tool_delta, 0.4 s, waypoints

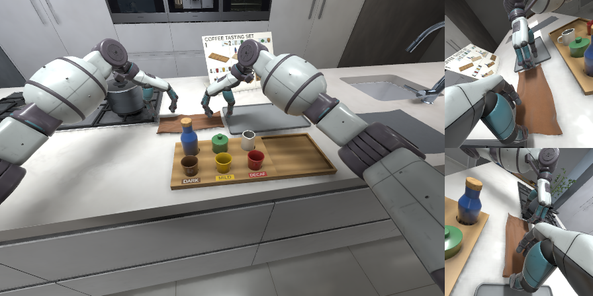R -15 380 637, 0 100 1, -98 0 19, 54, tips 21 21 153, 30 95 154, 6 95 154. L -250 374 656, 1 100 1, -86 1 -52, 53, tips 21 -21 153, 30 -95 154, 6 -95 154. Base. Head 0 42. Camera 1361, 0 67 74, 100 0 0

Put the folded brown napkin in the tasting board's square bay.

R496498498501501458501t500500500i500501500m500500500 L478491498499500542500t500500500i500500500m500500500 B500500500
